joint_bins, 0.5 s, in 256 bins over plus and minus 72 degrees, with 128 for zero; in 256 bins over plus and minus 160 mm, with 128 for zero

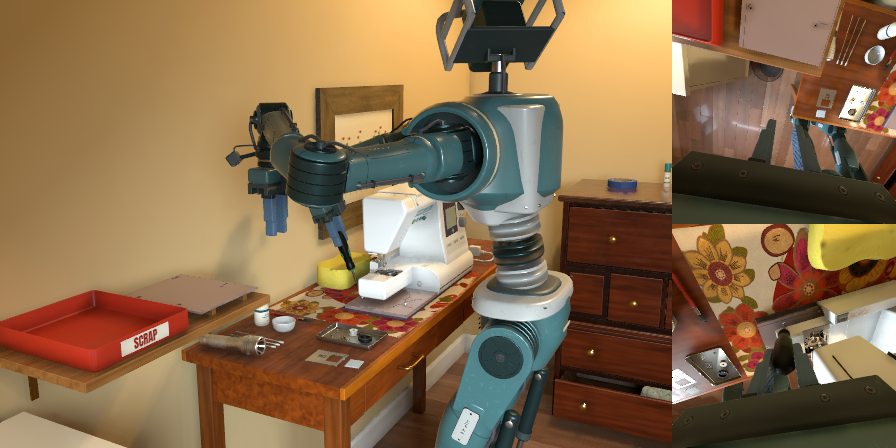R joints 86 23 -104 66 -83 94 -138, 509 -185 948, -28 -18 -94, 4 -98 17, 25. L joints 82 77 -68 123 96 -102 46, 356 329 1098, 0 0 -100, -1 -100 0, 23. Torso joints 470. Base. Camera -393 1389 1382, 49 -85 -21, -87 -50 -2

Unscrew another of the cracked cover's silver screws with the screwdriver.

128 128 130 129 127 130 105 1 128 128 128 128 128 128 128 54 128 128 128 128
